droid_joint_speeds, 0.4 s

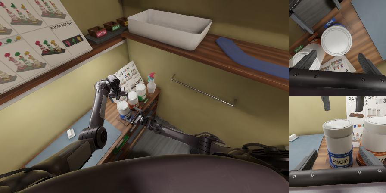R joints 18 20 -67 67 9 14 30, 510 65 931, 63 74 -24, 76 -65 0, 108. L joints 35 -6 4 60 -57 -98 -116, 588 129 1021, 0 -1 -100, -12 99 -1, 106. Torso joints 947. Base. Head -7 53. Camera 128 -12 1650, 60 -7 -80, -12 -99 0

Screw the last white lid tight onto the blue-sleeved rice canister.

[-0.22, 0.41, -0.08, 0.54, 0.18, -0.08, 0.01, 0.02, 0.36, 0.16, 0.08, -0.35, 0.45, 0.04, -0.05, 0.00, 0.001, 0.000, 0.000, 0.000, 0.00, 0.00]
